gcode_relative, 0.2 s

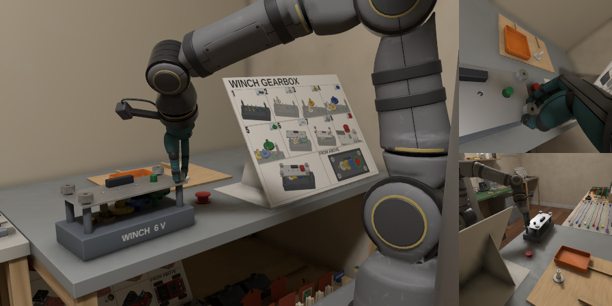R 446 92 100, -1 1 -100, 70 -71 -1, 17, tips 13 22 104, 21 51 106, 5 53 105. Base. Camera -160 508 290, 73 -65 -20, -67 -75 -1

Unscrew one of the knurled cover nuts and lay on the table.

G91 G1 X-1.3 Y0.1 Z-0.7 A-0.1 B0.1 C21.5 S0.1
M100 (thumb) 1.2 11.3 -4.1
M100 (index) -0.8 -6.7 -2.6
M100 (middle) -1.1 -5.1 -3.7
